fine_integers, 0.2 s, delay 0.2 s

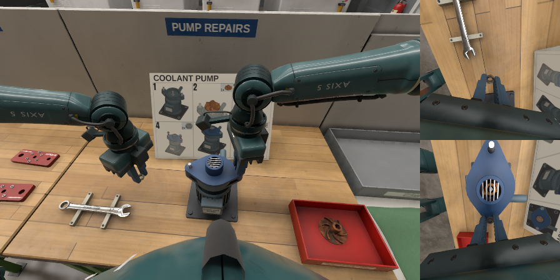R 387 -54 172, -1 0 -100, 98 21 -1, 16. L 385 208 117, 0 0 -100, 92 -40 0, 16. Base. Head 3 45. Camera 110 4 531, 71 4 -70, 5 -100 0
38698,-5412,17185,-19729,-24411,121,1613,38457,20817,11725,26253,17247,-90,1613,0,0,0,498,7804

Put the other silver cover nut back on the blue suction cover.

38801,-5405,16973,-28845,-12514,129,33,36593,21812,20534,28692,12802,-163,0,-3,1,0,492,7792
